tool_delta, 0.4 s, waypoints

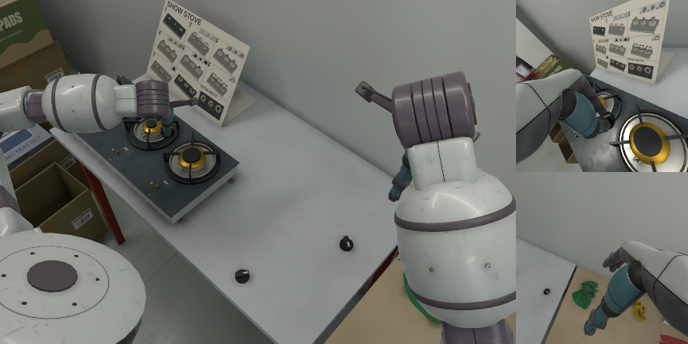R 286 601 486, 0 100 0, 77 0 63, 119, tips 21 -14 152, 30 130 154, 6 130 155. L -263 991 962, 1 100 3, 32 3 -95, 2, tips 21 -40 153, 25 -68 155, 9 -55 79. Base. Camera 1183, 1 78 62, 100 -1 0

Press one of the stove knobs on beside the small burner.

R500500500t500500500i500500500 L372464525501496442498t502486496i502514495m500500500 B500500500
